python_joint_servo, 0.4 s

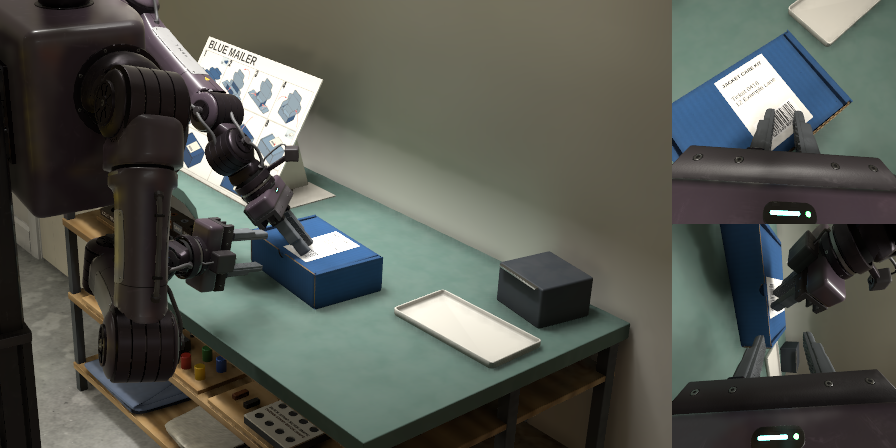R joints -15 27 -75 118 67 -5 -92, 341 -15 115, 96 17 -21, 20 4 98, 46. L joints 86 42 -120 117 -22 -33 104, 462 36 80, 49 -40 -78, -64 -77 -1, 22. Torso joints 781. Base. Camera -440 -1513 901, 49 78 -40, 85 -52 3
right.servo_j([-0.255, 0.463, -1.314, 2.065, 1.171, -0.079, -1.611])
right.gripper.move(0.046)
left.servo_j([1.499, 0.736, -2.099, 2.047, -0.378, -0.582, 1.814])
left.gripper.move(0.022)
torso.move(0.781)
base.move(0.000, 0.000, 0.000)

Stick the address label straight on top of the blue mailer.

right.servo_j([-0.257, 0.464, -1.317, 2.069, 1.174, -0.076, -1.617])
left.servo_j([1.625, 0.912, -2.078, 2.187, -0.523, -0.516, 1.873])
left.gripper.move(0.060)
